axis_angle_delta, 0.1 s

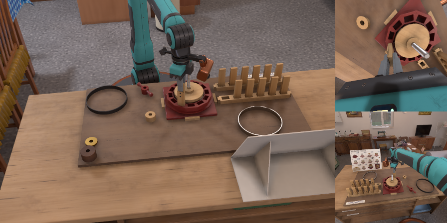R 564 192 153, 0 0 -100, -91 42 0, 11. Camera 1721 183 1049, -75 -3 -66, 0 100 -4

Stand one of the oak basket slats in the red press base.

position: -0.1 0.0 -1.4; gripper: 0.0
